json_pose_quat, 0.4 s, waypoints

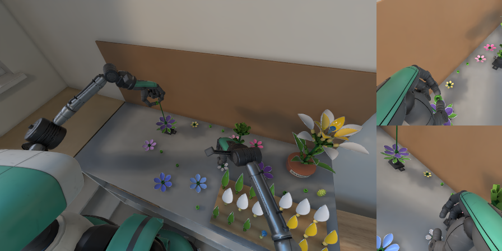R 455 -345 140, -3 26 -97, 99 16 1, 11, tips 18 28 106, 17 66 108, 6 44 74, -10 40 66, -22 39 60. L 605 -64 263, -20 -26 -94, -80 60 0, 3, tips 18 -33 106, 19 -59 108, 6 -45 65, -10 -42 58, -22 -41 52. Base. Camera 101 -352 761, 61 20 -76, 19 -98 -10
{"right": {"position": [0.455, -0.345, 0.140], "rotation": [0.096, -0.640, -0.757, -0.089], "gripper": 0.011, "thumb": [0.018, 0.028, 0.106], "index": [0.017, 0.066, 0.108], "middle": [0.006, 0.044, 0.074], "ring": [-0.010, 0.040, 0.066], "little": [-0.022, 0.039, 0.060]}, "left": {"position": [0.605, -0.064, 0.263], "rotation": [0.149, 0.443, -0.881, 0.073], "gripper": 0.003, "thumb": [0.018, -0.033, 0.106], "index": [0.019, -0.059, 0.108], "middle": [0.006, -0.045, 0.065], "ring": [-0.010, -0.042, 0.058], "little": [-0.022, -0.041, 0.052]}, "base": [0.000, 0.000, 0.000]}

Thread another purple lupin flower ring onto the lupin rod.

{"right": {"position": [0.454, -0.447, 0.130], "rotation": [0.100, -0.644, -0.753, -0.089], "thumb": [0.018, 0.029, 0.107], "index": [0.017, 0.066, 0.107], "ring": [-0.010, 0.041, 0.066], "little": [-0.021, 0.039, 0.060]}, "left": {"position": [0.659, -0.047, 0.269], "rotation": [0.144, 0.474, -0.866, 0.075], "gripper": 0.000, "thumb": [0.018, -0.039, 0.103], "index": [0.020, -0.051, 0.104], "middle": [0.006, -0.045, 0.063], "ring": [-0.010, -0.043, 0.056], "little": [-0.021, -0.041, 0.053]}}
